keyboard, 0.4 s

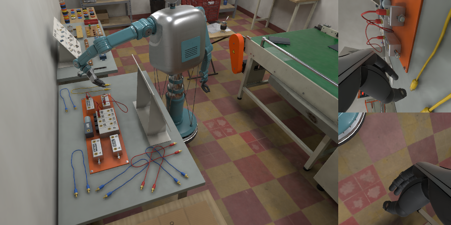R 413 1351 1840, 60 70 -39, -37 67 64, 25, tips 15 27 124, 21 67 125, 4 67 126. L -457 944 1346, 69 70 16, -32 10 94, 14, tips 15 -26 125, 15 -67 125, 7 -43 74. Base. Camera 1795, 1 67 75, 100 -2 0

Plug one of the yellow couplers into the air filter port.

L> d8 f23 w3 e4
